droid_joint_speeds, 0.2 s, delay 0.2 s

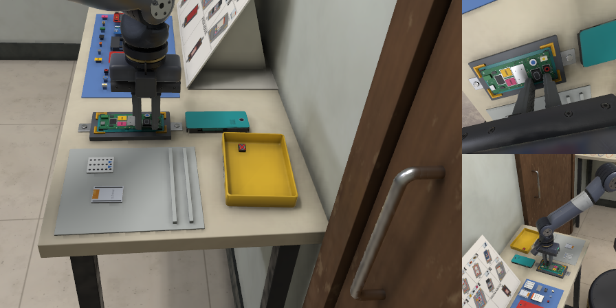R joints 12 46 72 1 63 129, 572 -108 26, -1 1 -100, 62 -78 -1, 17. Torso joints 462. Base. Camera 29 -555 531, 69 35 -63, 51 -86 8

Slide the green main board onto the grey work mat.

[-0.01, -0.05, -0.04, -0.01, 0.09, -0.29, 0.85, 0.000, 0.000, 0.000, 0.00]
